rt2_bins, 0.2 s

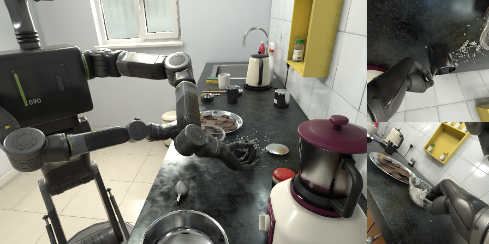R 323 404 960, 10 57 -82, 15 80 58, 0, tips 14 41 124, 20 54 125, 3 57 125, -12 63 121, -28 53 109. L 562 479 1007, 15 98 10, -29 -5 96, 0, tips 18 -41 124, 19 -54 121, 3 -48 117, -12 -73 122, -28 -75 109. Camera 980 -40 1410, -76 50 -42, 57 82 -6

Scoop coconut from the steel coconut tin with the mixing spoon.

0 128 128 128 128 128 128 255 128 128 128 128 128 128 128 128 128 128 128 128 128 128 128 128 128 128 128 128 128 255 128 128 128 128 128 128 128 128 128 128 128 128 128 128 128
